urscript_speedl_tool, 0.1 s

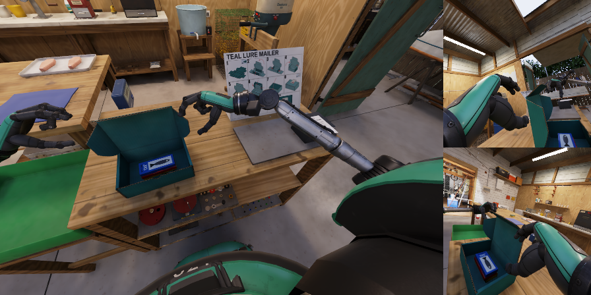R -81 292 342, -66 73 -16, -71 -54 45, 59, tips 15 10 125, 23 84 126, 6 84 125, -10 40 66, -21 39 60. L -410 285 289, 90 35 28, -20 87 -45, 59, tips 15 -10 124, 24 -84 126, 6 -84 125, -10 -40 66, -21 -39 60. Base. Head -18 46. Camera 497, 2 77 64, 100 -3 0

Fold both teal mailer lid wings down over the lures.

speedl(in_tool([-0.073, 0.040, -0.043, -0.40, 0.47, -0.45]), a=5) # right
rq_move(98) # right
set_thumb([0.000, 0.000, 0.000]) # right
set_index([0.000, 0.000, 0.000]) # right
set_middle([0.000, 0.000, 0.000]) # right
set_ring([0.000, 0.000, 0.000]) # right
set_little([0.000, 0.000, 0.000]) # right
speedl(in_tool([0.000, 0.000, 0.000, 0.00, 0.00, 0.00]), a=5) # left
rq_move(97) # left
set_thumb([0.000, 0.000, 0.000]) # left
set_index([0.000, 0.000, 0.000]) # left
set_middle([0.000, 0.000, 0.000]) # left
set_ring([0.000, 0.000, 0.000]) # left
set_little([0.000, 0.000, 0.000]) # left
set_base([0.000, 0.000, 0.00])
set_head([0.00, 0.00])
